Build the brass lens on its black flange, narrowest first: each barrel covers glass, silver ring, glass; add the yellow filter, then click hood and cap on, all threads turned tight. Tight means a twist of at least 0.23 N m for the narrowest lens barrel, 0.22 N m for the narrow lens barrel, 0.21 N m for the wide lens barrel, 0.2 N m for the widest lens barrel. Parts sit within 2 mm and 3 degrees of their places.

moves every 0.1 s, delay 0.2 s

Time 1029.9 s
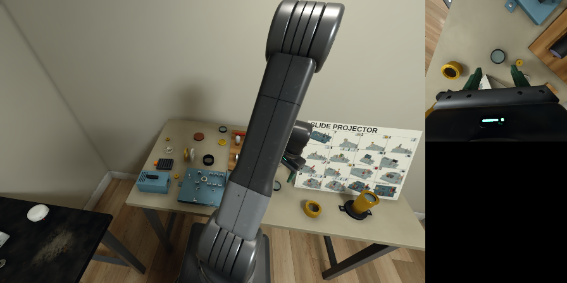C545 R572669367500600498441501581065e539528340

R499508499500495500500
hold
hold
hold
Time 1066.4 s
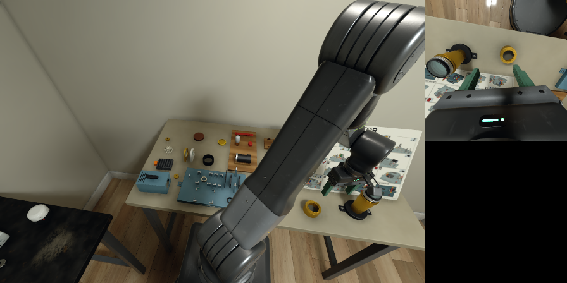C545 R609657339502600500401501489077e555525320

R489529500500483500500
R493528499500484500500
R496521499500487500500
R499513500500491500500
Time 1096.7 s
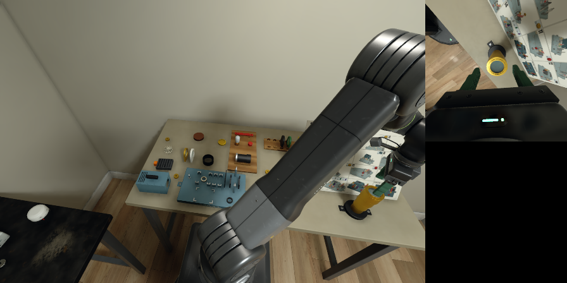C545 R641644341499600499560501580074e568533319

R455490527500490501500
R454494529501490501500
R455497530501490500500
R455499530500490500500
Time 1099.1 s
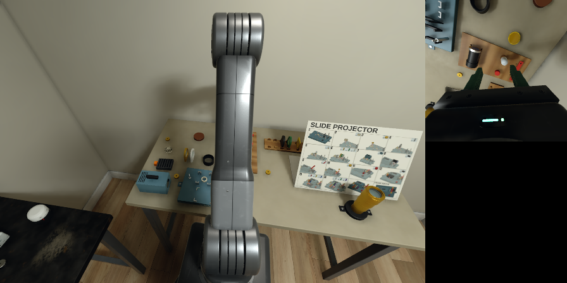C545 R530653425501600498469502595062e512535356

R478536516501490500500
R488536509501492501500
R495531502
R499522500501499500500
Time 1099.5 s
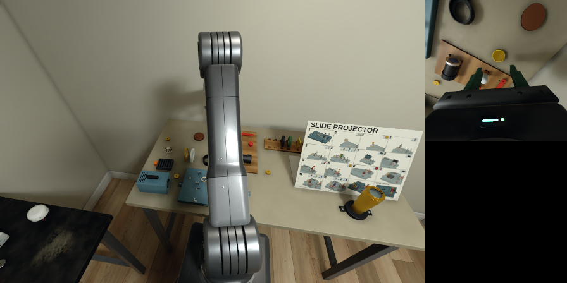C545 R516666435501600498454502589062e505547367

R501511499
hold
hold
R500499499
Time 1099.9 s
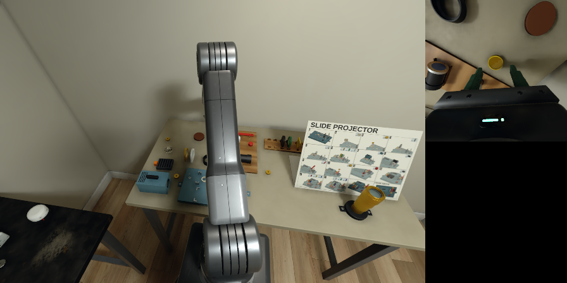C545 R515677436500600499451501587062e503553372

hold
hold
R501499499
R502499499
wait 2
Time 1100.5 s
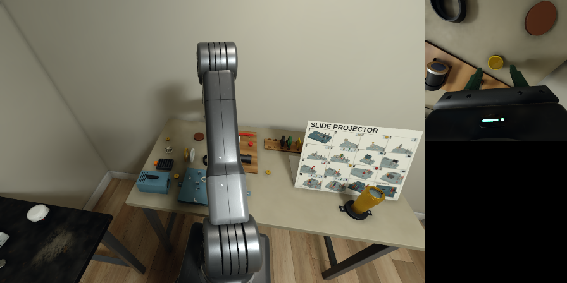C545 R515677436500600499451501587062e503553372

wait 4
R500505498
R500511498
R500518498
R500522498
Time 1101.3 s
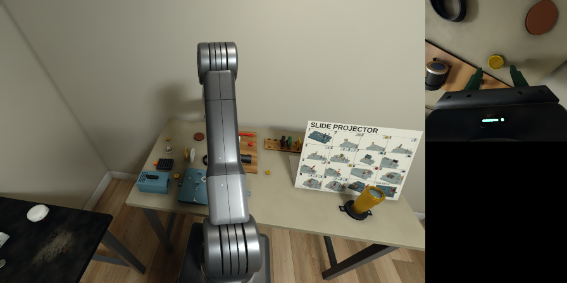C545 R515678436500600499451501587062e504553372

R500519499
R500513499
R500506499
hold
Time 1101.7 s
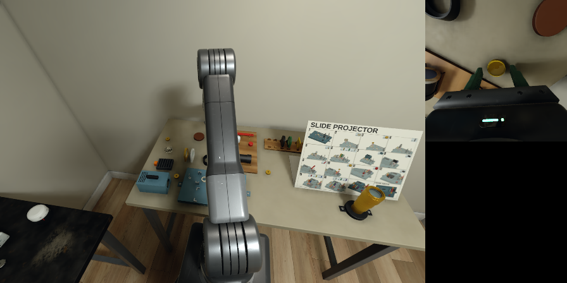C545 R515687436500600499451501587062e503558376

hold
R501499499500500500460
R501499499500500500460
R500499499500500500460
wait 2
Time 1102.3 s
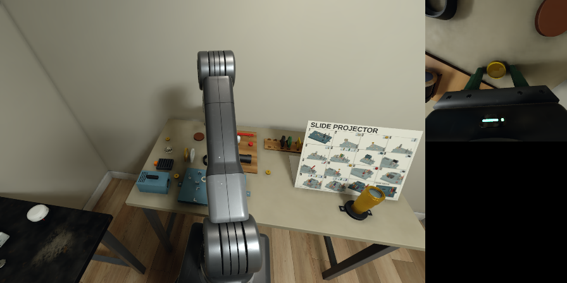C545 R515688436500600499451501587062e503559377

R501500499500500500460
R501500499500500500490
R500499499500500500490
R500499499500500500490
hold
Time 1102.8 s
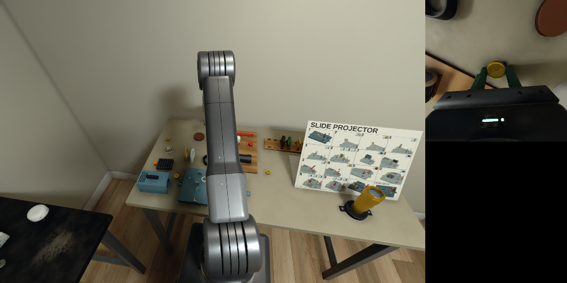C545 R515688436500600499451501587042e503559377

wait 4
R501491499
R501479499
R500465499
R500455499
R504452496
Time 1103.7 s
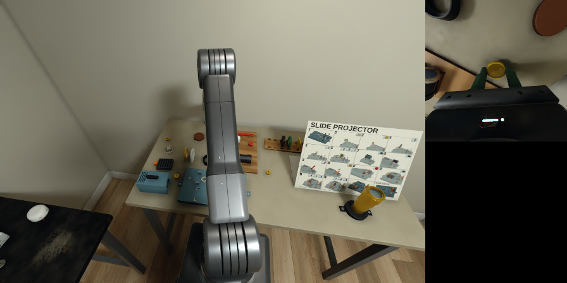C545 R515684436500600499451501587042e503557375

R509455493
R516465488
R524475482
R533483475
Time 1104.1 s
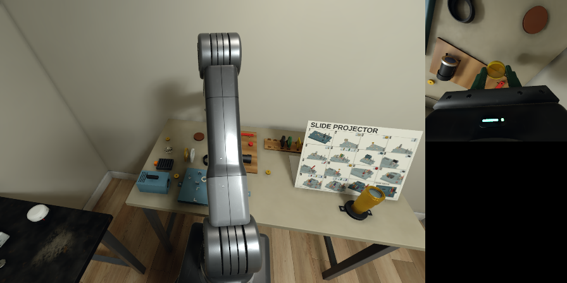C545 R517664434500600499451501587042e505545366

R539488470
R542491469
R542492469
R542492468
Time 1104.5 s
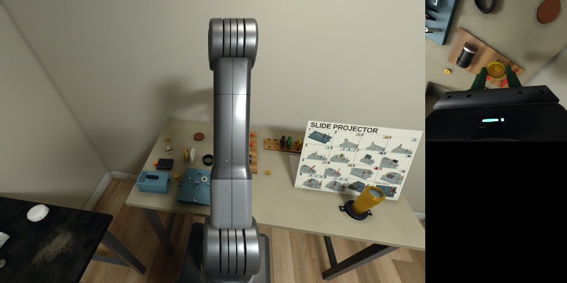C545 R530656424500600499451501587042e512536357

R541491468
R541491469
R542492469
R542492468
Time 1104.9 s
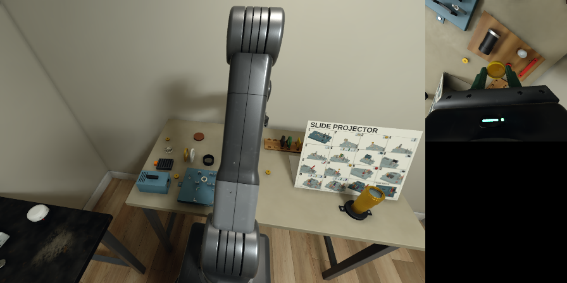C545 R549653410500600499451501587042e521530349

R541491468
R541491468
R541492469
R541492469
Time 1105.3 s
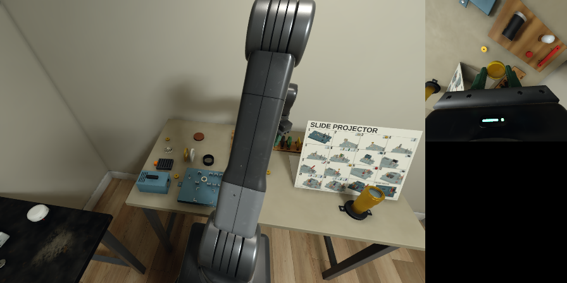C545 R567649397500600499450501587042e530527341

R541492469
R541491468
R541491468
R540491468
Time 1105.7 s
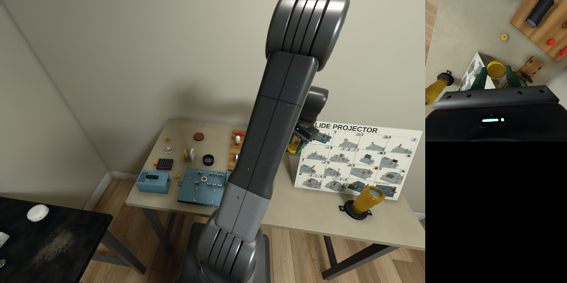C545 R586646383500600499451501587042e538525334

R540492469
R541492469
R541492469
R540491468
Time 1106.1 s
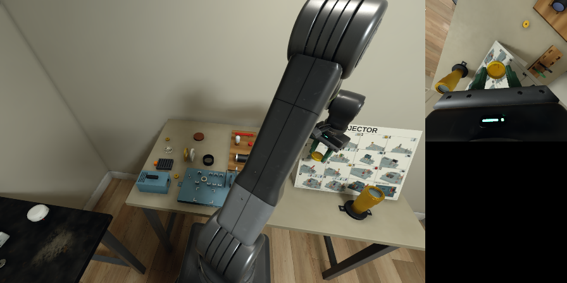C545 R604642369500600499451501587042e546525328

R540491468
R540491469
R540492469
R538494470
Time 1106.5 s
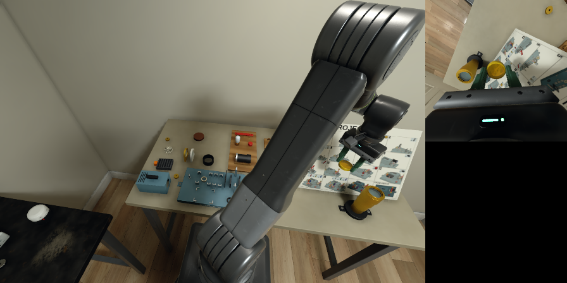C545 R623639355500600499451500587042e555526322

R535498473
R527507479
R518516485
R508519493
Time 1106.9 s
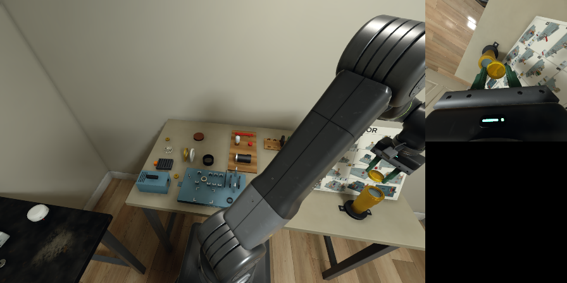C545 R640637342500600499451501587042e565530318

R502518497
R499510499
hold
R499499500
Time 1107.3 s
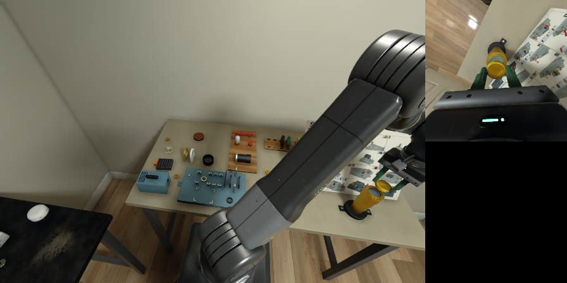C545 R645645338500600499451501587042e571534318

hold
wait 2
R498499500
hold
hold
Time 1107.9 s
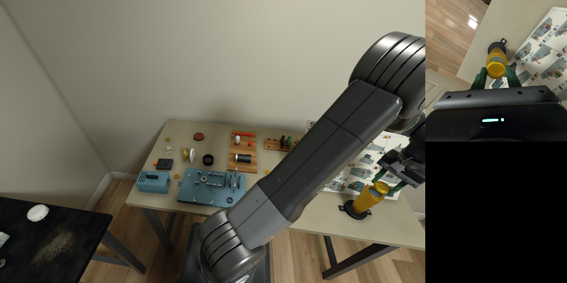C545 R645646338500600499451501587042e571535319

R498499499
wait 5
R499505500
R498511499
R498514499
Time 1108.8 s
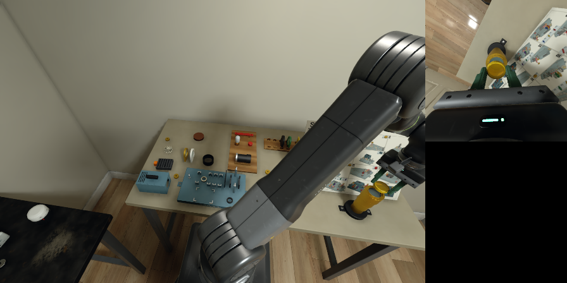C545 R645646338500600499451501587042e571534319

R499513500
R499510500
R499506499
R499502499
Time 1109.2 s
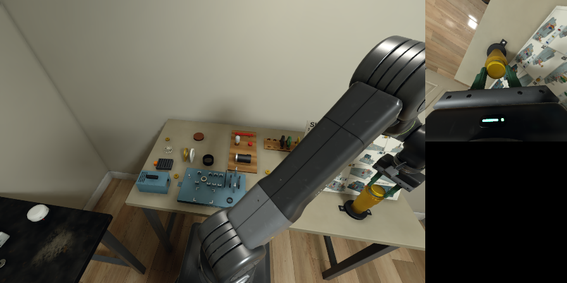C545 R645651338500600499451501587042e573537320

hold
hold
R499499499500500500515
hold
hold
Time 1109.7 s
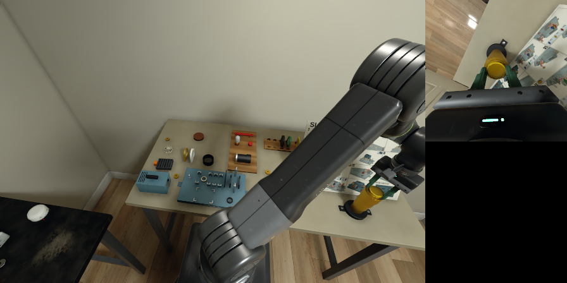C545 R645653338500600499451501587042e574537320

hold
hold
hold
R498491500500499500500
R495483502500498500500
